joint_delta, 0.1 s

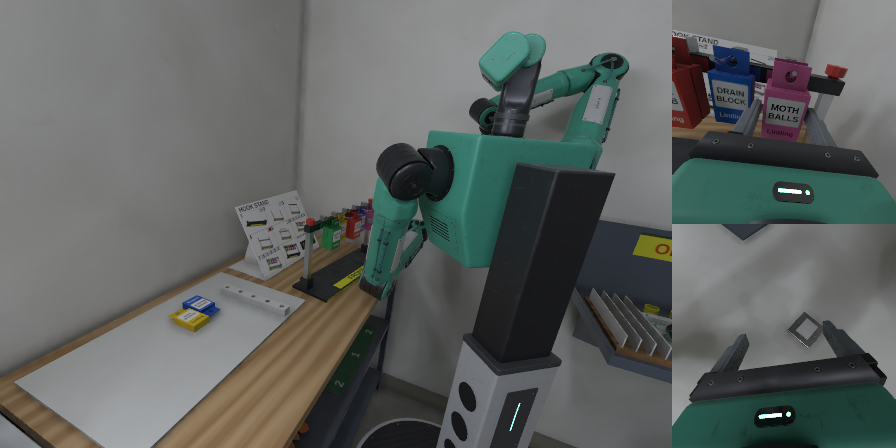R joints 156 34 -121 138 -69 114 -94, 362 -287 551, 25 -78 -58, 25 63 -74, 110. L joints 19 -4 -47 89 -78 -90 -105, 615 74 209, 75 66 0, 66 -75 0, 65. Torso joints 794. Base. Camera -608 605 608, 91 -27 -31, -25 -96 9

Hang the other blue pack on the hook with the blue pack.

R500500500500500500500500 L493495487505491487498505 B500500500
